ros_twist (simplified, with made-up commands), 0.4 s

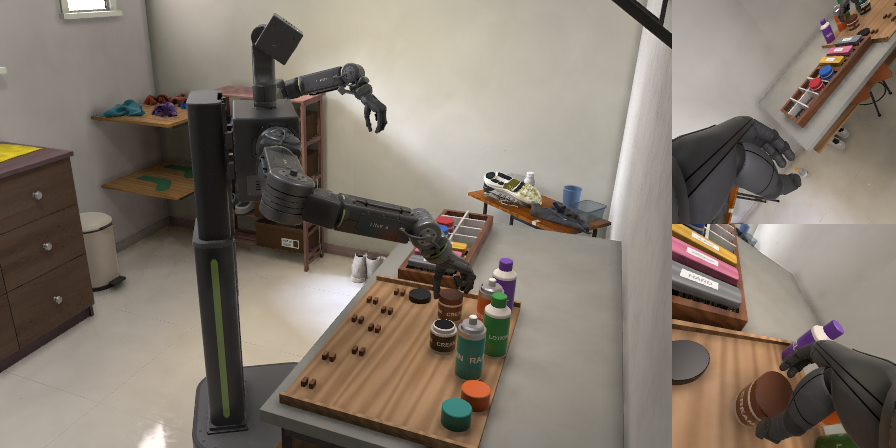R 435 -478 81, 0 0 -100, 97 26 0, 62, tips 13 2 105, 20 76 105, 5 76 105, -9 34 56, -18 33 50. L 430 331 273, 0 0 -100, -71 71 0, 15, tips 13 -25 105, 20 -53 105, 5 -54 105, -9 -34 55, -18 -33 50. Base. Camera -16 -1639 734, 15 92 -37, 99 -16 0

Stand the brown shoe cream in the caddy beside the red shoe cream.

right_twist: {linear: {x: -0.001, y: -0.001, z: -0.005}, angular: {x: 0.00, y: 0.00, z: 0.00}}
right_gripper: {position: 0.047}
right_thumb: {thumb_x: 0.000, thumb_y: 0.015, thumb_z: 0.000}
right_index: {index_x: 0.000, index_y: -0.016, index_z: 0.000}
right_middle: {middle_x: 0.000, middle_y: -0.008, middle_z: 0.000}
right_ring: {ring_x: 0.000, ring_y: 0.000, ring_z: 0.000}
right_little: {little_x: 0.000, little_y: 0.000, little_z: 0.000}
left_twist: {linear: {x: 0.000, y: 0.000, z: 0.000}, angular: {x: 0.00, y: 0.00, z: 0.00}}
left_gripper: {position: 0.015}
left_thumb: {thumb_x: 0.000, thumb_y: 0.000, thumb_z: 0.000}
left_index: {index_x: 0.000, index_y: 0.000, index_z: 0.000}
left_middle: {middle_x: 0.000, middle_y: 0.000, middle_z: 0.000}
left_ring: {ring_x: 0.000, ring_y: 0.000, ring_z: 0.000}
left_little: {little_x: 0.000, little_y: 0.000, little_z: 0.000}
cmd_vel: {linear: {x: 0.000, y: 0.000}, angular: {z: 0.000}}
